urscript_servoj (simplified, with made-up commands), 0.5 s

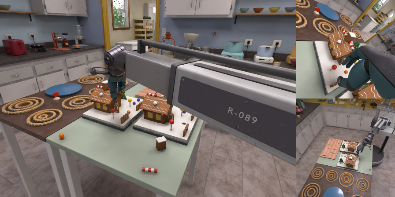R joints 1 93 160 -19 -61 34, 794 -50 142, 1 1 -100, 87 -50 0, 33, tips 15 23 122, 24 71 123, 7 72 123, -9 31 78, -18 32 70. Torso joints 687. Base. Camera 186 314 452, 66 -63 -41, -68 -73 1
servoj([0.0161, 1.6216, 0.160, -0.3290, -1.0574, 0.5889])
rq_move(164)
set_thumb([0.015, 0.023, 0.122])
set_index([0.024, 0.071, 0.123])
set_middle([0.007, 0.072, 0.123])
set_ring([-0.009, 0.031, 0.078])
set_little([-0.018, 0.032, 0.070])
set_torso([0.687])
set_base([0.000, 0.000, 0.0000])

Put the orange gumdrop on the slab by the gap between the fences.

servoj([-0.0876, 1.5697, 0.194, -0.1506, -0.9387, 0.2708])
set_middle([0.007, 0.071, 0.123])
set_ring([-0.008, 0.031, 0.077])
set_little([-0.018, 0.033, 0.070])
